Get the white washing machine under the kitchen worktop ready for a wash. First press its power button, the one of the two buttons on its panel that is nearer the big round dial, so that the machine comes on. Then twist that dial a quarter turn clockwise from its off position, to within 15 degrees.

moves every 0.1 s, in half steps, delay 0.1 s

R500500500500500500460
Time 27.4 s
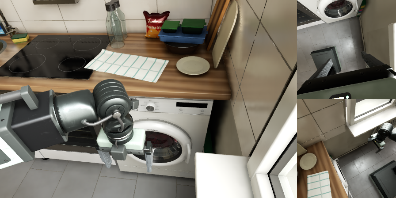C542 R476633326500600500599499487110e453566317

R507500527510500498460
R519496570526500496460
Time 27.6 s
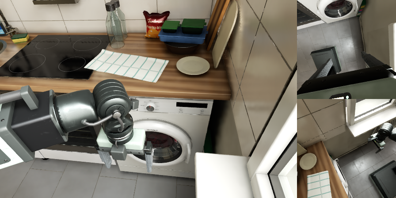C542 R476633327501600501599499487110e453566317

R527492594534500496500
R529484602538500495460
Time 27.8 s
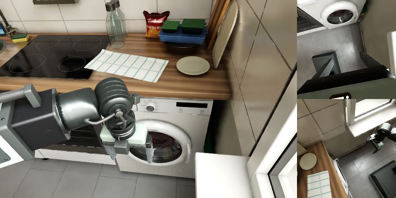C542 R479632338502599514599500487070e455566319

R528478600540500495460
R528470598542500494460
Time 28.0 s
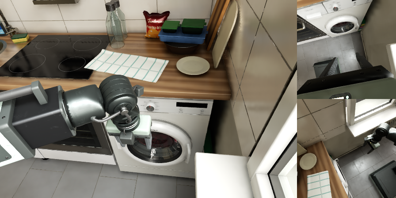C542 R482630349504596528599500487053e457566321

R529464596542500494460
R529458594540500495470
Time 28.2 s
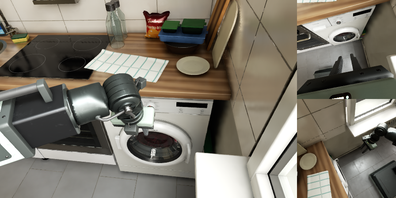C542 R485627360506591542599500487013e459566322

R526452592540500495500
R525446589540500495500
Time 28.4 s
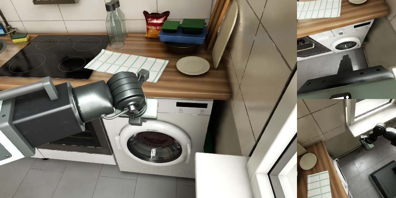C542 R487623367507586551599500487000e460566323

R526440584541500492500
R525436580541500492500
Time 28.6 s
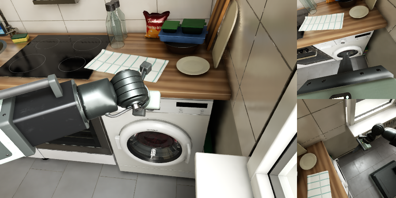C542 R490618376508578562599500487000e461566324

R524430574540500495500
R523426571540500495500
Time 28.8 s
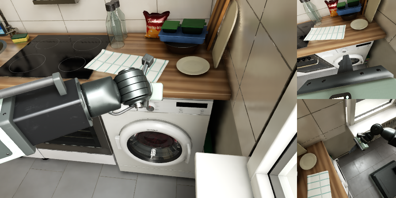C542 R493610387510565575599500487000e464566326

R524422566542500494500
R523418560542500494500
